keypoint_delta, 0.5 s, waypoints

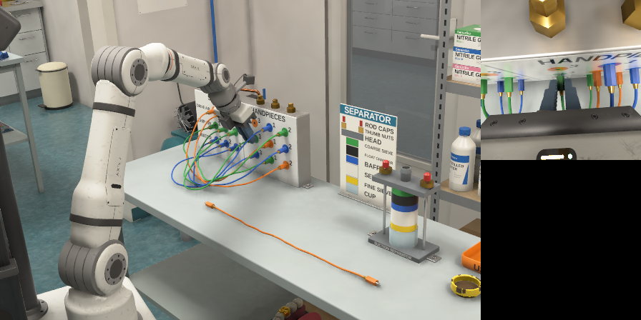R -11 609 1690, 37 87 33, 66 0 -76, 12. Base. Camera 722, -2 37 93, 100 6 0

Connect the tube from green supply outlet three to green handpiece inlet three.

R509505508516495497501495514 B500500500
